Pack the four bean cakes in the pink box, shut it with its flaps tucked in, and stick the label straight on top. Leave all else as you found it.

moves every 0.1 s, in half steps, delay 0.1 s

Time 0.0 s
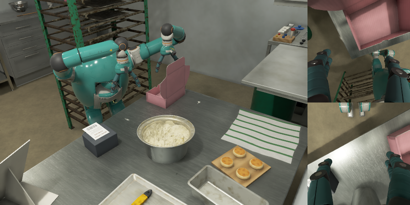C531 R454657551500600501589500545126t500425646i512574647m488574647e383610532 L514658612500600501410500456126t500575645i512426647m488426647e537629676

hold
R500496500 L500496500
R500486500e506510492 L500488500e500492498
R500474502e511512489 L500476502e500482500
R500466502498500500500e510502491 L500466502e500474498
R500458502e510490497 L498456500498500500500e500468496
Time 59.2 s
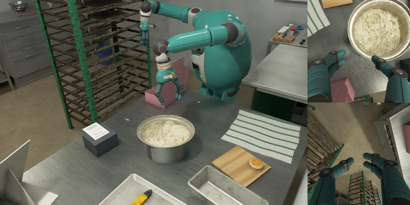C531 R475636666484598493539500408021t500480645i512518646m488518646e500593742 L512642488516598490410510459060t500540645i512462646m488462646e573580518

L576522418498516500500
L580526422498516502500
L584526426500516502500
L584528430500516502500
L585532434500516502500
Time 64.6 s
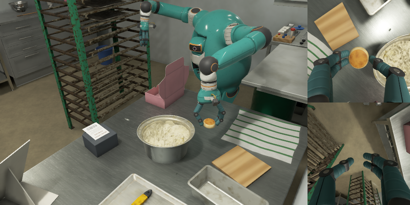C531 R475636666484598493539500408021t500480645i512518646m488518646e500593742 L545651461506599486400505492044t500532645i512471646m488469646e605584510

L413460562500490500500
L417464564500490500500
L418468568500490502500
L418472572500490502500
L420474576500488500500
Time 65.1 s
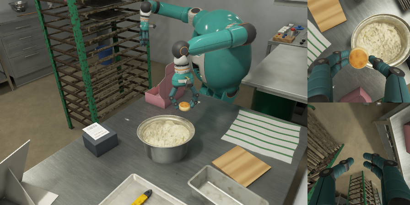C531 R475636666484598493539500408021t500480645i512518646m488518646e500593742 L522641479507599486402504482044t500532645i512471646m488469646e590580513

L422478578500488500500
L426484580500488502500
L430488584500486502500e440486531
L433492591498486502500
L437498595498486502500t500495499i500503500
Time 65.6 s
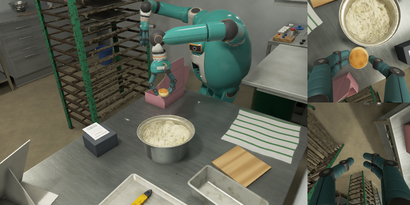C531 R475636666484598493539500408021t500480645i512518646m488518646e500593742 L501636502508599486405503470044t500531645i512471646m488469646e572577519

L441506597498486502500
L447512595498484504500
L453516600498484504500
L463522602498484504500
L469528603498482504500e458498538
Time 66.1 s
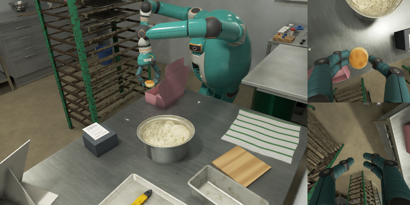C531 R475636666484598493539500408021t500480645i512518646m488518646e500593742 L486639529508598484410500457043t500531645i512471646m488469646e557576529

L477536605498482504500
L487540603498482506500
L497548602498480506500
L507550598496478506500
L519554595496478508500
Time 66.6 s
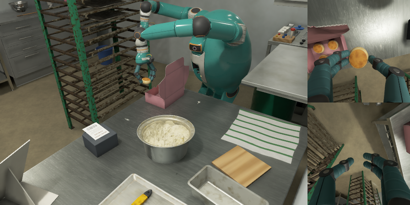C531 R475636666484598493539500408021t500480645i512518646m488518646e500593742 L482650557506598482419494441043t500531645i512471646m488469646e547577538

L532556588496478508500
L544556574495476510500
L553552561495476510500e493496512
L552540541498480508500
L541524522500484506500
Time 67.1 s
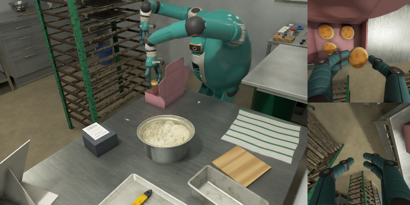C531 R475636666484598493539500408021t500480645i512518646m488518646e500593742 L493665578502597478434485426043t500531645i512471646m488469646e542578544

L522512507500492504500
hold
hold
hold
L500518500
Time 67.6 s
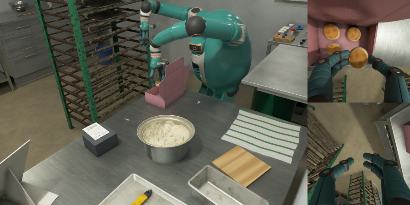C531 R475636666484598493539500408021t500480645i512518646m488518646e500593742 L497667580501597477439483423043t500531645i512471646m488469646e543578544

L498540502
L498558502
L498564500
L500560500
L500552500
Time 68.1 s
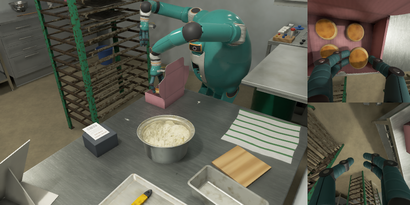C531 R475636666484598493539500408021t500480645i512518646m488518646e500593742 L497680580501597477439483423043t500531645i512471646m488469646e540585545

L500540500
L500528500t500497500
L500514500t500499500i500501500m500501500
Lt500501500i500499500m500499500
Lt500502500i500498500m500498500
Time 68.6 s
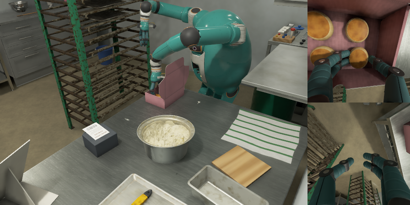C531 R475636666484598493539500408021t500480645i512518646m488518646e500593742 L497689580501597477439483423043t500531645i512471646m488469646e537591546

Lt500503500i500496500m500496500
Lt500504500i500494500m500496500
Lt500504500
Li500496500m500498500
Lt500502500
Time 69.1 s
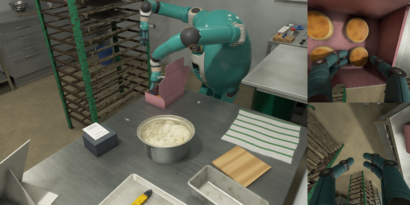C531 R475636666484598493539500408021t500480645i512518646m488518646e500593742 L497689580501597477439483423053t500536645i512465646m488465646e537591546

hold
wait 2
L500478500
L500452500e508464498
L500426502
L502412500498502498500t500496500i500504500m500504500
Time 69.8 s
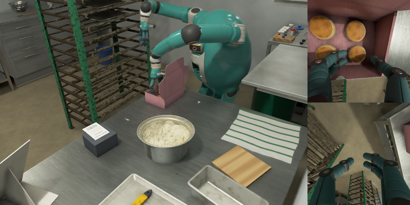C531 R475636666484598493539500408021t500480645i512518646m488518646e500593742 L497681580501597477439483423055t500537645i512464646m488464646e538587545

L496408498498516498500t500488500i500512500m500512500
L488416495498534498500
L482428491498556496500t500489500i500512500m500512500
L477434489496574496500t500499500i500501500m500501500
L477440487494580496500t500495499i500503499m500503499
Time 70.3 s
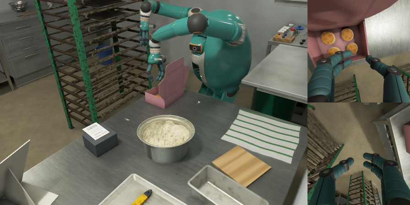C531 R475636666484598493539500408021t500480645i512518646m488518646e500593742 L494659578495597477417483447030t500524645i512477646m488477646e544575543

L479442487494582496500t500498500i500501500m500501500e527474485
L481444487496582496500t500497500i500503500m500503500
L481442487496582498500t500497500i500504500m500504500
L483448487494580496500t500500501i500500501m500500501
L483448487494582496500t500498500i500501500m500501500
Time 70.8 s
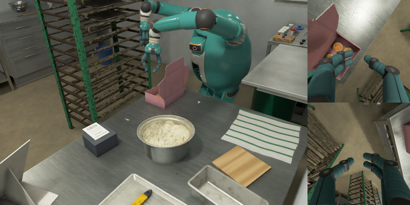C531 R475636666484598493539500408021t500480645i512518646m488518646e500593742 L488643575482597482403486521024t500521645i512480646m488480646e552569538

L485450487496582496500t500499500i500501500m500501500
L485450485496582498500t500497499i500502499m500503499
L485450485494582498500t500500501i500502500m500501500e521496483
R500498496500496500500 L487452485494582498500t500498500m500502500e515498489
R497492482500478500500 L487454487496582496500t500496499i500503500m500503500e509504490
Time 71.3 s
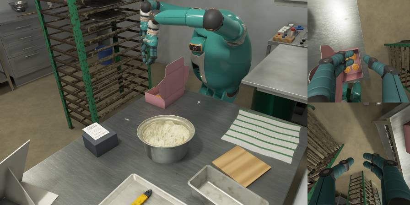C531 R475636666484598493539500408021t500480645i512518646m488518646e500593742 L483629572476597495446490584021t500520645i512481646m488481646e559568532

R492482462498458500500 L487452485496582498500t500501500i500500501m500500501e502504496
R491484447498444498500 L487456483494582496500m500499500
R489476441498436498500 L487454485494582498500t500503501i500499500
R489476439498432498500 L487460487494582498500m500499500
R489476439498434498500 L489458487494580498500
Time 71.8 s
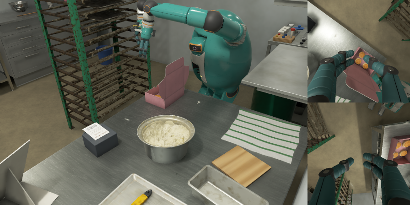C531 R473631654490598485577498436021t500480645i512518646m488518646e495594734 L480616568481598510520494598021t500520645i512481647m488481646e559570531

R491480447498442498500 L491464490496568498500
R492484458498452500500 L492474492496550498500
R495490476498472500500 L496486496498528498500
L498494500498510500500
L500500500
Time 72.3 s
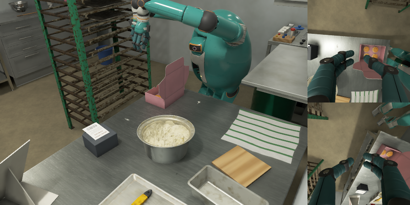C531 R471627643499598481596496473021t500480645i512518646m488518646e491595721 L478609566489598515562495578022t500520646i512481646m488481647e554571535

hold
R500500500500500500500
B500499501
L500500500 B501497503
B501496506
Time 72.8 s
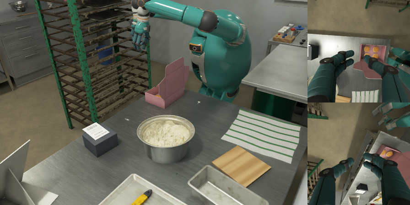C531 R471627642499598481596496473021t500480645i512518646m488518646e491595721 L478609566488598514562496578022t500520646i512481646m488481647e554571535

B501494508
B501492511
B502491513
B503490515
B503488517
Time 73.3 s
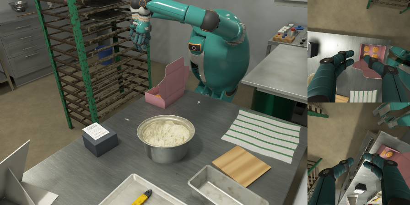C531 R469627641500598481597496477021t500480645i512518646m488518646e486595721 L480608565488598513559496581022t500520646i512481646m488481647e556571537

R500502500 B503486520
B503484522
B504483524
B504481526
B504480528
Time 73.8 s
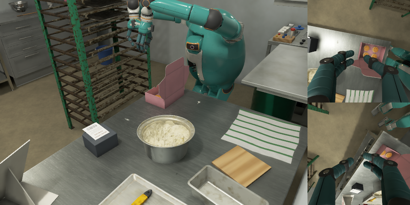C531 R466627638501598481599496485021t500480645i512518646m488518646e476595719 L482608563487598512552496585022t500520646i512481646m488481647e560571541

B505479531
B506478533
B506476534
B506474535
B506473538
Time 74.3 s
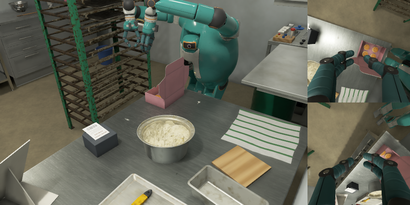C531 R461627633503598482600496497021t500480645i512518646m488518646e462595715 L486609561485598511541496591022t500520646i512481646m488481647e566571549

B506472540
B507471541
B508470543
B508469545
B508468546
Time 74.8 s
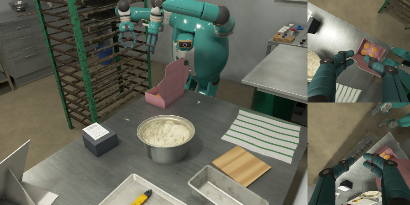C531 R455627626506598482599496513021t500480645i512518646m488518646e444595707 L492609559484598508526496596022t500520646i512481646m488481647e573571559

B508467546
B508466548
B508465550
B509464551
B509464552
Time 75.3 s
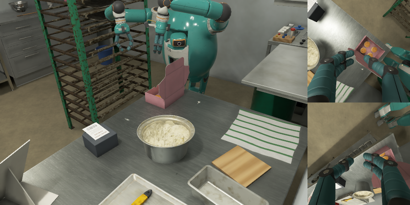C531 R451627617509598484595496531021t500480645i512518646m488518646e425595695 L500609558482598505508496600022t500520646i512481646m488481647e579571573

B510463552
B510463553
B510462554
B509462555
B510461556
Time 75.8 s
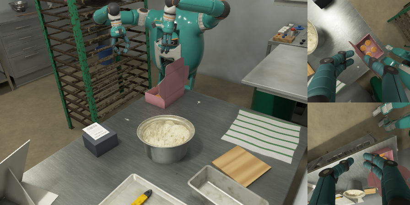C531 R447627605513598486587496550021t500480645i512518646m488518646e406595676 L507609557482598501487496599022t500520646i512481646m488481647e582571588

B510460557
B510460557
B510460557
B510461556
B510461556
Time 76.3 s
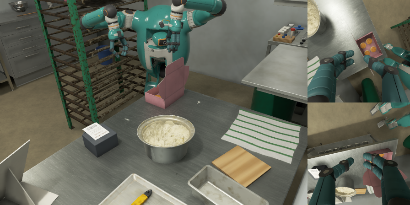C531 R447627593515598489573496568021t500480645i512518646m488518646e391595654 L516609559482598497466496594022t500520646i512481646m488481647e582571606

B510460556
B510460557
B511460557
B511461556
B510462555
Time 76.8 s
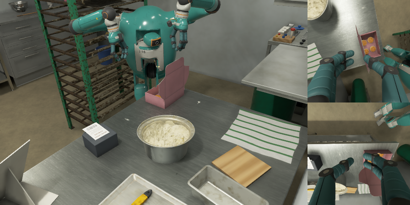C531 R449627581517598493557496582021t500480645i512518646m488518646e381595628 L523608563483598493446496584022t500520646i512481646m488481647e578571623

B509461555
B509462555
B510462554
B510462553
B509463552
